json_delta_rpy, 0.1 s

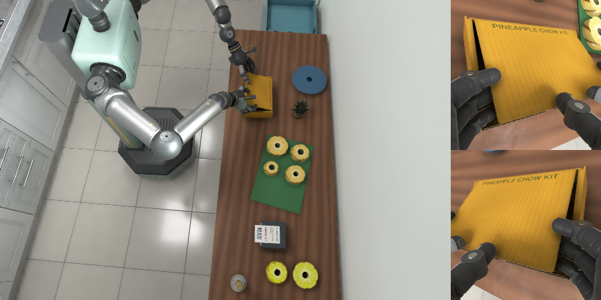R 638 -71 114, 51 48 -72, 24 -88 -41, 63, tips 0 -40 145, 23 35 146, 0 40 147, -23 39 147. L 638 60 113, 50 -48 -72, -24 -87 42, 63, tips 0 40 145, 23 -34 146, 0 -40 146, -23 -39 147. Base. Camera 574 -806 1333, -3 36 -93, 100 5 -1

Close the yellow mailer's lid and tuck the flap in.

{"right": {"position": {"x": 2.7, "y": -1.7, "z": -1.2}, "rotation": {"roll": -2.1, "pitch": 0.5, "yaw": -2.7}, "grip": 0.37, "index": {"index_x": 0.0, "index_y": 1.7, "index_z": 0.4}}, "left": {"position": {"x": 2.4, "y": 2.0, "z": -1.2}, "rotation": {"roll": 2.3, "pitch": 0.7, "yaw": 2.7}, "grip": 0.37, "index": {"index_x": 0.0, "index_y": -1.7, "index_z": 0.0}, "middle": {"middle_x": 0.0, "middle_y": 1.1, "middle_z": -0.1}}}
